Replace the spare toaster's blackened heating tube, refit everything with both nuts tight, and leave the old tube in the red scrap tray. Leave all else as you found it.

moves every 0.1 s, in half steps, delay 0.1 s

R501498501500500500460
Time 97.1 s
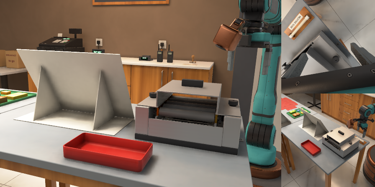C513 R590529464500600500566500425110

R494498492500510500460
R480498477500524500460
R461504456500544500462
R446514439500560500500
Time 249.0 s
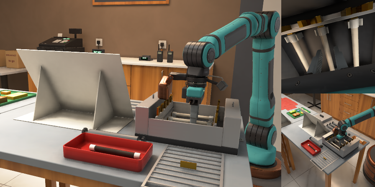C513 R547573456500600500467500406030

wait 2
R502472499
R500448494500500500494
R491432463
R481438428500500500494
R474456397500500500493
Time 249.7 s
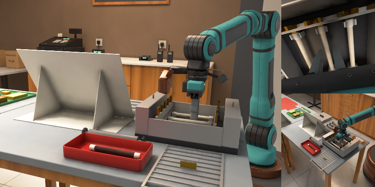C513 R547566454500600500467500406024

R470468385
R471478381
R471482381
R472488378
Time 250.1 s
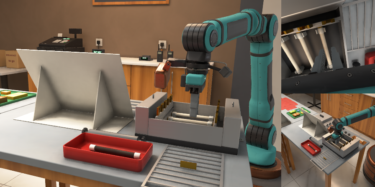C513 R541560435500600501467501406017

R470490379
R470498379
R471508381
R471526389
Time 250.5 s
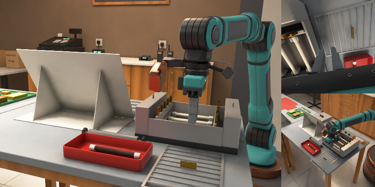C513 R537558415500600501467501406017

R474544403
R484558436
R491560469
R498540494
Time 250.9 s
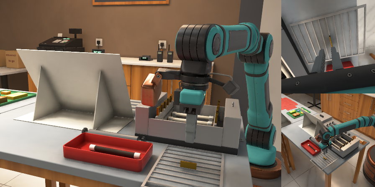C513 R531565395500600501467501406017

R501518502
hold
R501498502
hold
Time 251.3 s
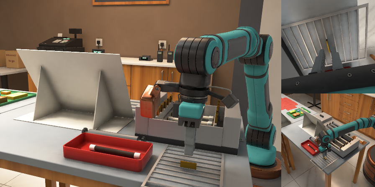C513 R531571394500600500467500406017

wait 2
R499496504
R498496505
hold
R499496503
hold
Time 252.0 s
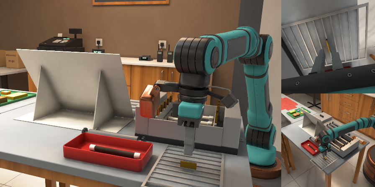C513 R531571394500600500467500406017

hold
R501514502
R501530502
R501544502500498500500
R501544502
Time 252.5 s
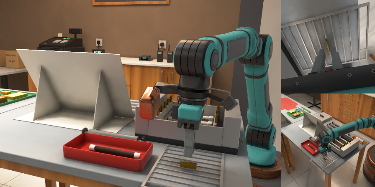C513 R531573394500600500467500406017

R501538502
R501530504
hold
R501504504
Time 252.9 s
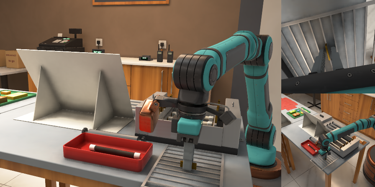C513 R531581394500600500468500405017

hold
R501498502500500500483
hold
hold
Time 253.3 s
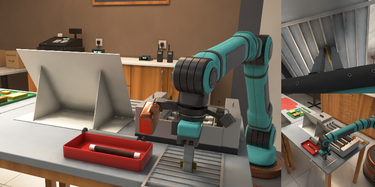C513 R531582394500600500468500405015

R501496502
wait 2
R501472502
R501442502
R501404502
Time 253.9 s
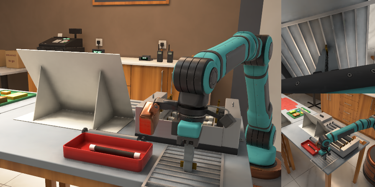C513 R531582394500600501468501405004

R499380504
R499368504
R501366508
R507380532
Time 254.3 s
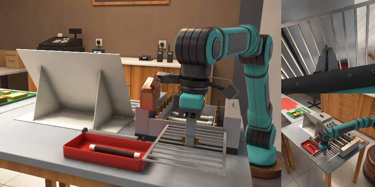C513 R531563394500600501468500405004

R513398563
R519428599
R522454621
R526476631
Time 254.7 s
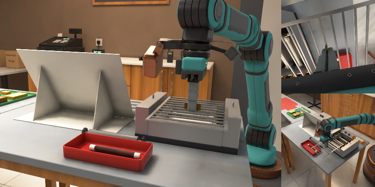C513 R533544402500600500468500405004

R526484633
R526486633500500500500
R526486633
R526486633
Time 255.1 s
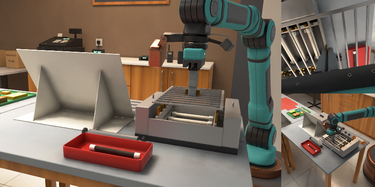C513 R537542425500600500468500405004

R525492631
R523518619
R520546603
R514568567
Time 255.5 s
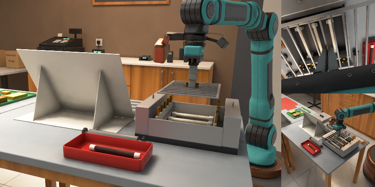C513 R542541448500600500468500405004

R507568533
R503546509
hold
hold
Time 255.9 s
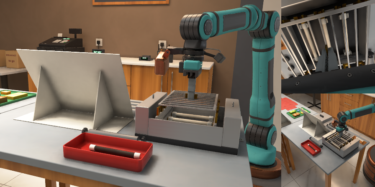C513 R543553457500600500468500405004

hold
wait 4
R502496499
hold
hold
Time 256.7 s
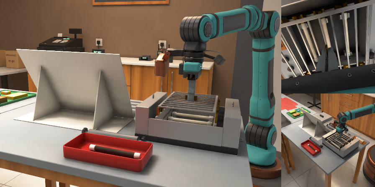C513 R543554457500600500468500405004

hold
R501512502
R501528502500502500500
R501542502
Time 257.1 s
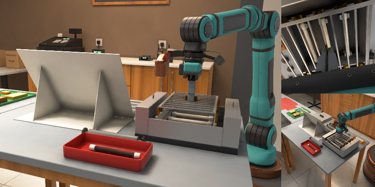C513 R543555457500600500468500405004

R503542501
R503540501
R503538501
R501536502
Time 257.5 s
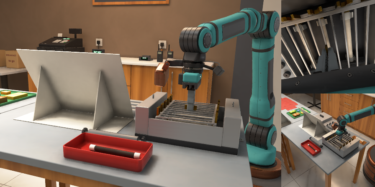C513 R543563457500600500467500406004

R501528502
R501516502
hold
hold
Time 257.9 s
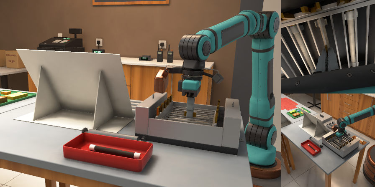C513 R543568457500600500467500406004

R501500502500500500513
hold
hold
hold
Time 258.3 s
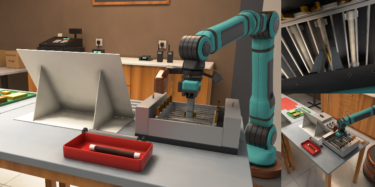C513 R543568457500600500467500406017

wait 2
R501468502
R499438509500500500520
R485416537
R469422570
R452442599
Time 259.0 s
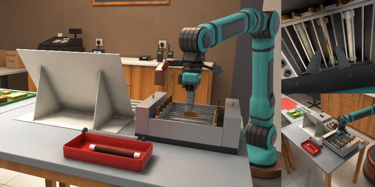C513 R543560458500600500467500406037

R445460615
R443474622
R442484624
R442492624
